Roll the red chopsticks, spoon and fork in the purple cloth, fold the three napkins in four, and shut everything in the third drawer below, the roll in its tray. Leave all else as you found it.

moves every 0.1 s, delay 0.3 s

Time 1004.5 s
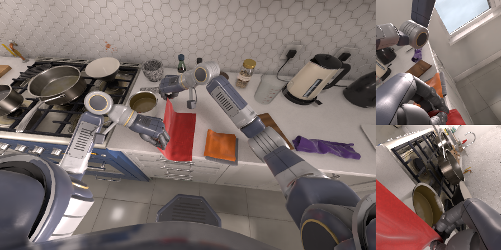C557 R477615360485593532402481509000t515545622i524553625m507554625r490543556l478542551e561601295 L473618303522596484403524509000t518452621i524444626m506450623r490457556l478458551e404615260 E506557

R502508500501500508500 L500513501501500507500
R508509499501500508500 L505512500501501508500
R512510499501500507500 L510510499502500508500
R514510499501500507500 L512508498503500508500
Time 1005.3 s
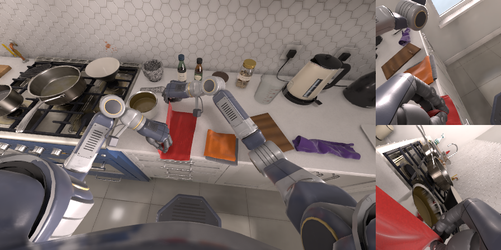C557 R478622361468588534407463509000t515545622i524553625m507554625r490543556l478542551e563610286 L474628304505599487401507510000t518452621i524444626m506450623r490457556l478458551e404614263 E506557

R514510499499498506500 L514507498503499506500e502497512
R514510499499498505500 L514507497503499506500e502497512
R514510499499498505500 L513507497504499505500e504499512
R514510499499498505500 L513507498503499505500e506500512
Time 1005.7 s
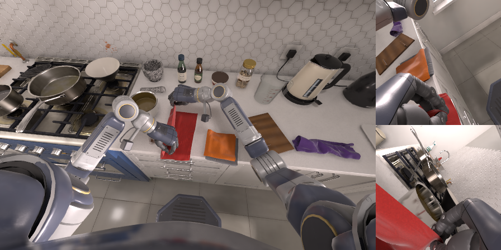C557 R484626361459585534411454508000t515545622i524553625m507554625r490543556l478542551e565615280 L479631304495599491400496509000t518452621i524444626m506450623r490457556l478458551e406614268 E506557

R513510499499498505500 L512507498503499505500
R511507499499498504500 L510505498503500504500
R507505499499499503500 L506503498502500503500
R503502499 L503501498
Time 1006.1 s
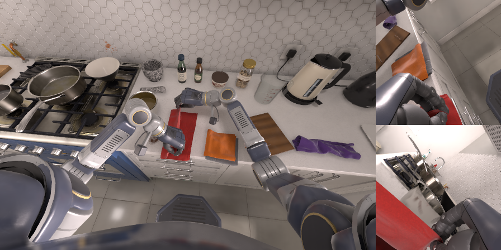C557 R490631361452582531415447506000t515545622i524553625m507554625r490543556l478542551e566617277 L484634304487599495401487507000t518452621i524444626m506450623r490457556l478458551e407613273 E506557

hold
hold
hold
R502501499500499501500 L502501499500500501500
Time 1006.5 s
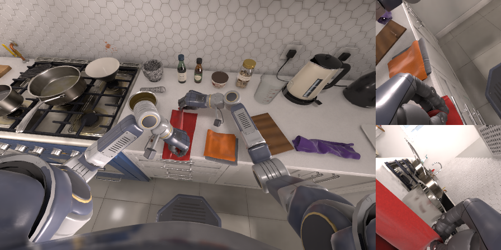C557 R492633360447580529418444505000t515545622i524553625m507554625r490543556l478542551e565617275 L487636303482598498402482506000t518452621i524444626m506450623r490457556l478458551e409613276 E506557

R505503499 L504503499
R508505499499499502500 L506505498501500503500
R510506499499499503500 L508506498502500504500
R510507499499500503500 L509506498502500504500
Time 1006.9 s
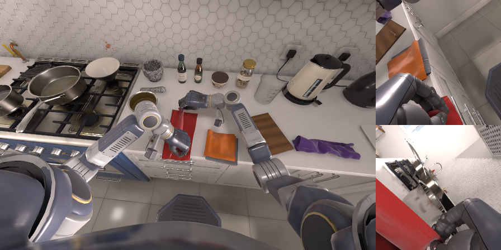C557 R493634360446579529418443505000t515545622i524553625m507554625r490543556l478542551e566617276 L488637303481598498402481506000t518452621i524444626m506450623r490457556l478458551e410613277 E506557

R510508499499500503500 L509506498502500504500
R510508499499499503500 L508507498502500504500
R510508499500499503500 L508507498502501504500
R510508499500499503500 L508507498502501505500
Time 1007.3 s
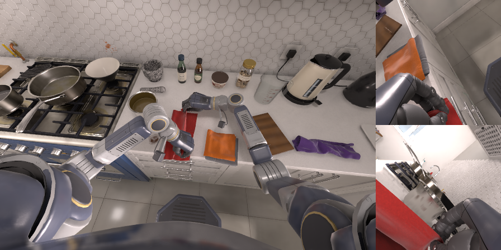C557 R497637360443578527420440505000t515545622i524553625m507554625r490543556l478542551e566618275 L490639303476597500403476506000t518452621i524444626m506450623r490457556l478458551e412612280 E506557

R510509499499499503500 L508507498502500505500t499489495
R509509499499499503500 L507508498502500504500
R508509499499499503500 L507507498502501504500
R506507499 L506506497502501504500
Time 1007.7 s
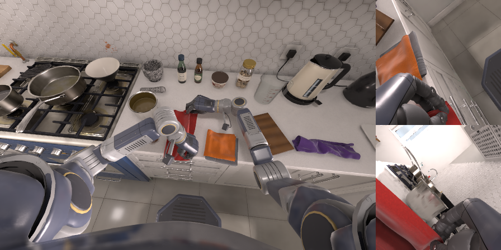C557 R501641360439575526423436504000t515545622i524553625m507554625r490543556l478542551e566618274 L494643303469595503405469506000t518452621i524444626m506450623r490457556l478458551e416612284 E506557

R504504500500500501500 L504504498
R502502499500500501500 L501502498501500501500
hold
hold
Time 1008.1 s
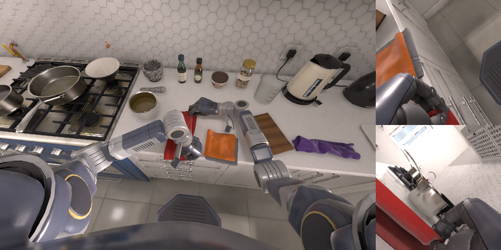C557 R504644360436573524425434504000t515545622i524553625m507554625r490543556l478542551e566618275 L496646303463593505407463506000t518451621i524444626m506450623r490457556l478458551e419611288 E506557

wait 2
Rt502510496i499495498m499494497r500499502l500499501 Lt498494498i498509497m500502499r500501502l500501501
Rt501499500i500501500m499500499r500498507l501498505 Lt497505502i499503499m501496501r500501504l501501503
R501499500t500492502i500505501m499504500r500498506 L501499499t497512503i500499499m501492502r500504507l501503506
Rt500489502i500506500m499505500r500499507l501498506 Lt497515503i500498499m501491502r500502507l501502507
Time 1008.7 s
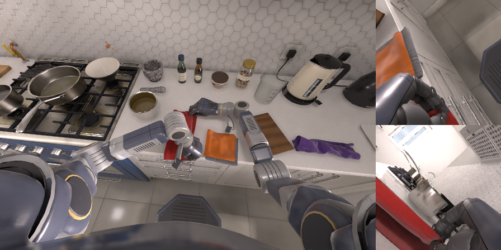C557 R504645360436573524426433504000t515545622i524553625m507554625r490543556l478542551e566618275 L496646303463593506407463505000t518452621i524444626m506450623r490457556l478458551e420611288 E506557

Rt499488502i500506500m500507501r500499505l500499504 L500500499500500500500t497515502i500496499m500492501r500501505
R500499498t500493501r500499503 L500500499t499507501i500496501r500499503
Ri500503500 L501499499t500503500i500496501r500500502l500500501
Rt500498500i500503500m500503500l500500501 Lt500502500i500496501m500497500
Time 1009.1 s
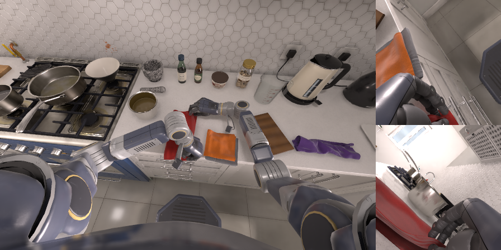C557 R505645360436573524426433504007t515536624i524558625m506558625r490540564l479539558e566617275 L497646302463593506407463505007t516464624i524442625m507442625r490460564l479461558e420611288 E506557

R502499499 L502499499i500498500m500498500
R504499499t500497500i500503500m500503500 L504500499t500503500i500497500m500497500
R506498499500501500500 L506499499
R508498498t500498500i500502500m500502500 L507499499t500502500
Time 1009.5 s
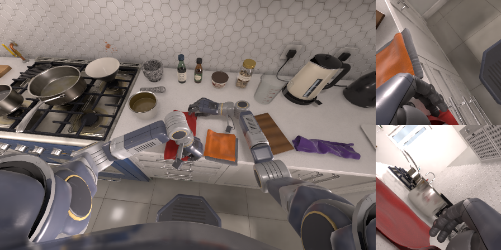C557 R505645360436573524426433504017t515531625i524563625m506563625r490540566l478539559e566617275 L497646302463593505407463506017t515469624i524437626m506437625r490460566l479461559e420611289 E506557

R509498498 L509499499
R510498498t500499500 L510499498i500499500m500499500
R511498498 L511498498
R512497498 L511498498
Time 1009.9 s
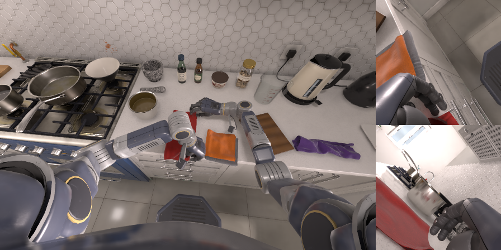C557 R508644360436573525426433505022t515529625i524565625m506566625r490540566l478539560e567618274 L500646302463593505407463505022t515472624i524435626m506435626r490460566l479461559e423611290 E506557

R511494498500500499500 L510496498500501499500
R511491498500500498500e509498500 L509493497500501498500
R509486496500500497500 L507488496500500497500
R507480496500500496500t500499500i500501500m500501500 L504483495500499496500t500501500i500499500m500499500
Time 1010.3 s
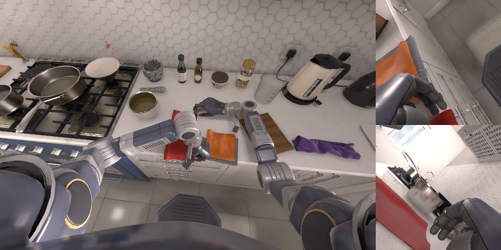C557 R513643360436573525426433505023t515528625i524566625m506566625r490540566l478539560e569618273 L505645302463593506407463506023t515472624i524434626m506434626r490460566l479461559e427611293 E506557

R506477494499501496500 L500480494500498495500
R506477493498503495500t500498500i500502500m500502500 L496480494500497493500t500502500i500499500m500499500e491500496
R506477490497506495500m500501500 L490479494500493491500
R506476488496508495500t500498500m500501500 L484477493500491490500t500502500i500499500m500498500
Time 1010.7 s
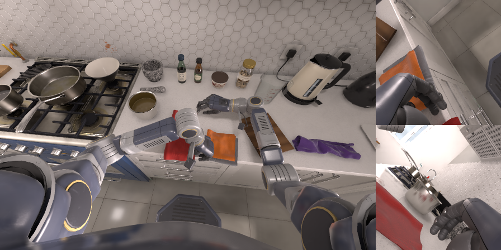C557 R516636359440576525423437505024t515528625i524566625m506566625r490540566l478539560e571617272 L507639300468594505406467505024t515472624i524433626m506433626r490460566l479461559e428610294 E506557

R507476486495509495500i500501500m500501500 L482476493499489490500
R507476486495510495500t500498500i500501500m500502500 L482477493499489490500t500502500i500498500
R506477487495510495500m500501500 L483477493500489489500
R506478488495509495500 L484478493500490490500
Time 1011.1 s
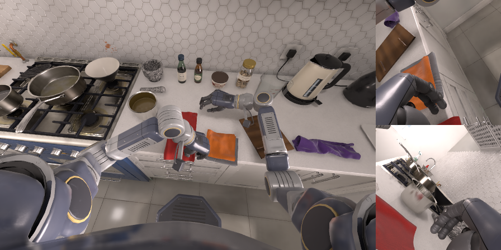C557 R520627354448581526419443516027t515526625i524568625m506568625r490540566l478539560e573619267 L503630298481598502402481495027t514474624i524432626m506432626r490460566l479461559e423612289 E506557

R505482489496507496500 L486482494500492492500
R504487492497505498500 L490488496500494494500
R502493496499503499500 L495494498
L499498499500499500500
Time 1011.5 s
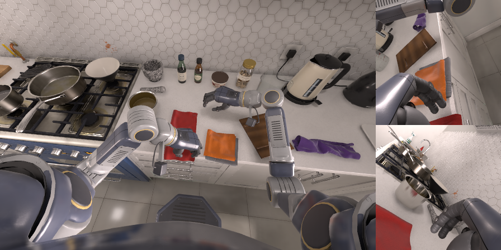C557 R523617349458587527419451532030t514524624i524569625m506569625r490540566l478539560e574621264 L496620296496600500402496479030t514476624i524431626m506431626r490460566l479461559e417617277 E506557

hold
L500500499500500500500
hold
R500499498
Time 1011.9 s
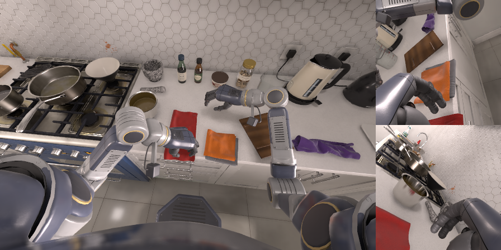C557 R524615348461588527419453536030t514524624i524569625m506569625r490540566l478539560e575621263 L495618295500600500403500475030t514476624i524431626m506431626r490460566l479461559e416618272 E506557

hold
hold
hold
R499500499
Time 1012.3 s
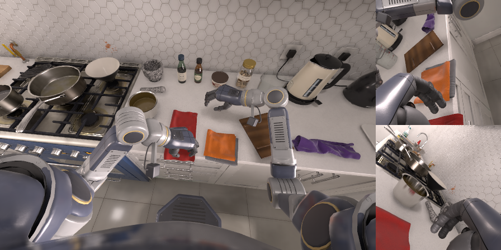C557 R524615348461588527419453535030t514524624i524569625m506569625r490540566l478539560e575621263 L495618295500600500403500475030t514476624i524431626m506431626r490460566l479461559e416618272 E506557

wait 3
B497501500
R500499499 B489504500
B476508500
B463513500
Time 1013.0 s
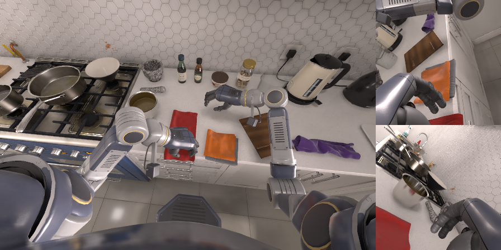C557 R524615348461588527419453535030t514524624i524569625m506569625r490540566l478539560e575621263 L495618295500600500403500475030t514476624i524431626m506431626r490460566l479461559e416618272 E506557

B453516501
B447518501
B443520501
B441521500
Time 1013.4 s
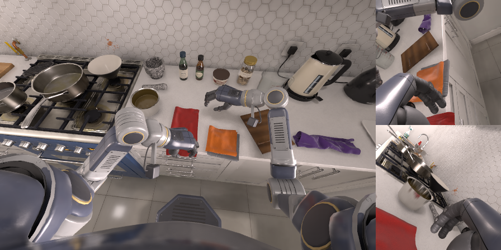C557 R524615347460588527419453536030t514524624i524569625m506569625r490540566l478539560e573621260 L494618294500600499403500475030t514476624i524431626m506431626r490460566l479461559e415618269 E506557

B443519500
B448517500
B456515501
B466512500
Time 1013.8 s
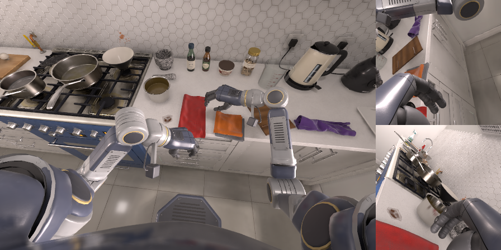C557 R524615348461588527419453535030t514524625i524569625m506569625r490540566l478539560e575621263 L495618295500600500403500475030t514476624i524431626m506431626r490460566l479461559e416618272 E506557

B477508500
B489504500
hold
hold
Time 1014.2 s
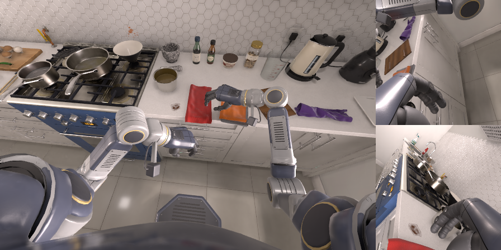C557 R524614349461588527419453535030t514524625i524569625m506569625r490540566l478539560e575621265 L495618296500600500403501475030t514476624i524431626m506431626r490460566l479461559e417619274 E506557

hold
hold
hold
hold
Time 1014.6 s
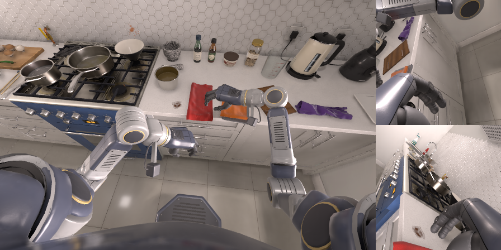C557 R524615348461588527419453535030t514524625i524569625m506569625r490540566l478539560e575621263 L495618295500600500403500475030t514476624i524431626m506431626r490460566l479461559e416618272 E506557

hold
hold
hold
hold
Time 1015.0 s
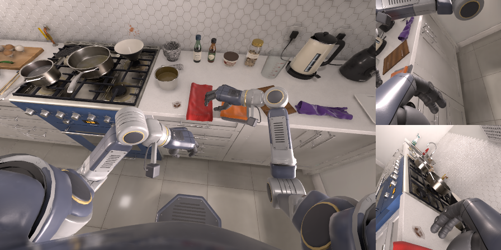C557 R524615348461588527419453535030t514524625i524569625m506569625r490540566l478539560e575621263 L495618295500600500403500475030t514476624i524431626m506431626r490460566l479461559e416618272 E506557

R500503498e500503500 L500503498e500503500
R500510498e500510500 L500510498e500510500
R500518499e500517500 L500518499e500518499
R500523500e499521499 L499524500e500523495
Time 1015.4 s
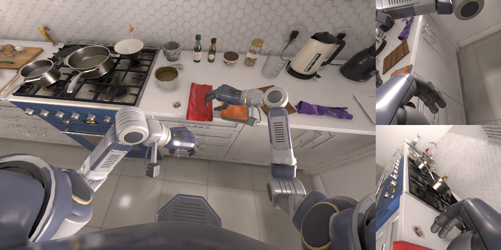C557 R524615348461588527419453535030t514524625i524569625m506569625r490540566l478539560e574621263 L495618295500600500403500475030t514476624i524431626m506431626r490460566l479461559e416618272 E506557

R500524499e499522499 L499525500e500523494
R500522499e500521500 L500522499e500522498
R500520499e500520501 L500520498e500521501
R500519499e501520501 L500519498e500520501
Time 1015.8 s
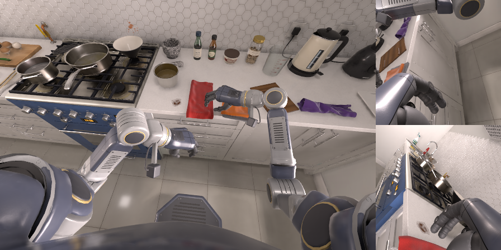C557 R524616348461588527419453535030t514524625i524569625m506569625r490540566l478539560e574621262 L495619295500600500403500475030t514476624i524431626m506431626r490460566l479461559e416619270 E506557

R500517499e501519502 L500517499e500519504
R500511499e502516504 L500511499e499515509
Le499507507
hold
